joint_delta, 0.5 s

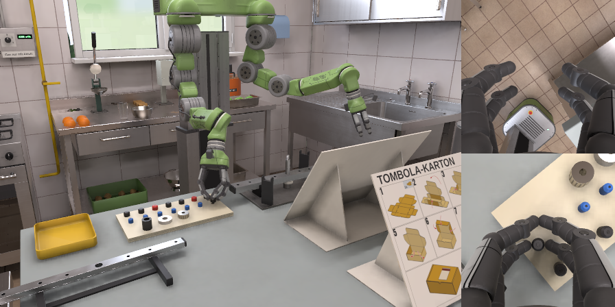R joints 13 -20 54 65 139 88 -82, 538 -368 47, 36 -35 -87, -71 -71 0, 0, tips 18 -5 147, 18 8 147, -18 17 146, -18 -18 146. L joints 24 -19 78 50 138 110 -105, 517 422 139, 24 24 -94, 71 -71 0, 57, tips 18 37 146, 18 -36 147, -18 -36 147, -18 37 147. Torso joints 842. Base. Camera 1503 -952 554, -79 54 -31, 57 82 -1

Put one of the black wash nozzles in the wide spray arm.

R426587546445426621490500t500505498i500496497m500495499r500504499 L500500500500500500500501t500500500i500500500m500500500r500500500 B500500500
